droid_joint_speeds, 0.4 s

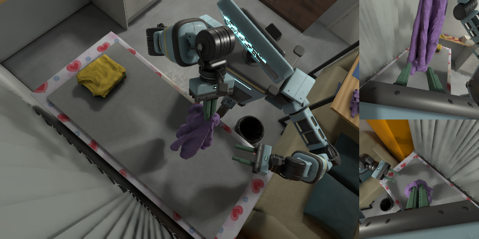R joints 139 16 -57 71 97 -101 15, 478 -36 559, 42 45 -79, 77 -64 4, 3. L joints 94 64 -54 116 127 -51 -35, 450 154 351, 23 -91 -34, -97 -21 -8, 40. Torso joints 472. Base. Camera 718 -85 1086, -32 -3 -95, -54 83 16

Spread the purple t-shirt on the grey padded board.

[-0.01, 0.01, -0.10, -0.04, 0.02, 0.08, 0.50, 0.95, 0.22, 0.08, -0.23, 0.25, -0.34, 0.25, 0.56, 0.64, -0.001, 0.000, 0.000, 0.000]
